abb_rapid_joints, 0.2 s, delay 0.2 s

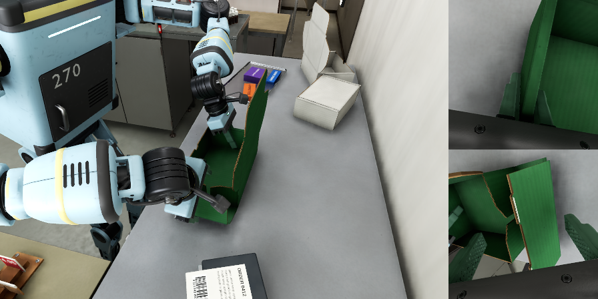R joints 96 42 -87 81 111 -67 27, 548 -171 105, -2 54 -84, 8 -83 -54, 100. L joints 101 29 -109 103 53 -69 91, 521 124 25, 43 4 -90, 9 -100 0, 9. Torso joints 478. Base. Camera 756 -536 600, -29 70 -65, 92 38 1
T_ROB_R: MoveAbsJ [95.7,42.0,-86.7,81.0,111.2,-66.6,26.6], vmax, fine, tool0;
T_ROB_R: g_MoveTo 99.6;
T_ROB_L: MoveAbsJ [101.2,29.3,-108.7,103.2,53.0,-68.6,91.1], vmax, fine, tool0;
T_ROB_L: g_MoveTo 9.0;
Set_torso [478.2];
Set_base [0.0,0.0,0.0];

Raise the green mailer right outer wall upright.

T_ROB_R: MoveAbsJ [90.2,42.8,-83.2,77.7,116.6,-64.7,19.0], vmax, fine, tool0;
T_ROB_L: MoveAbsJ [100.6,29.1,-109.1,102.8,52.1,-68.3,91.8], vmax, fine, tool0;
T_ROB_L: g_MoveTo 0.0;
Set_base [0.2,-0.1,0.0];
